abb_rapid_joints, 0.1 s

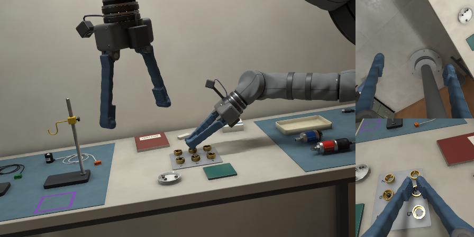R joints 47 10 -43 61 -125 55 -57, 722 44 836, 41 71 -57, 87 -50 1, 8. L joints -27 130 22 115 -84 79 -154, 444 354 1052, 0 0 -100, 21 -98 0, 124. Camera -190 692 1228, 80 -54 -27, -58 -80 -13
T_ROB_R: MoveAbsJ [46.8,10.0,-43.1,60.5,-125.1,55.3,-57.4], vmax, fine, tool0;
T_ROB_R: g_MoveTo 7.9;
T_ROB_L: MoveAbsJ [-27.2,129.6,22.0,115.2,-83.8,79.1,-153.8], vmax, fine, tool0;
T_ROB_L: g_MoveTo 124.0;

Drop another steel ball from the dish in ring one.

T_ROB_R: MoveAbsJ [46.8,9.9,-43.6,62.2,-126.6,55.5,-55.1], vmax, fine, tool0;
T_ROB_R: g_MoveTo 10.9;
